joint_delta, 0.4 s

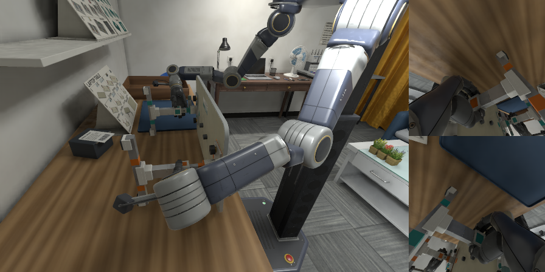R joints 25 39 -17 48 59 -105 83, 519 -149 958, -6 100 -4, -15 -4 -99, 29, tips 14 25 124, 21 69 126, 4 71 126, -12 66 121, -27 65 109. L joints 40 40 -16 47 55 -112 77, 492 268 959, 5 -100 -5, 16 -4 99, 29, tips 14 -25 124, 21 -69 126, 4 -71 125, -13 -67 121, -28 -65 109. Torso joints 709. Base. Camera 482 657 1298, -11 -86 -51, -99 9 5

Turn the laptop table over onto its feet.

R494514498468498494511485t513531488i500480494m500488496r500494498l500500500 L495511497470495498506485t512470489i500519494m500512496r500505499l500500500 B500500500
